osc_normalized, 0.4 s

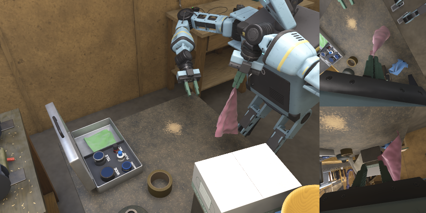R 421 -139 172, 27 86 -42, -95 30 0, 32. L 401 88 357, 16 -9 -98, -65 74 -17, 2. Base. Camera 1054 643 930, -38 -66 -65, -87 50 0

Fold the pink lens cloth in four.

[0.000, 0.000, 0.000, 0.000, 0.000, 0.000, 0.42, -0.005, 0.000, 0.002, 0.106, -0.145, -0.380, 0.95, 0.000, 0.000, 0.000]
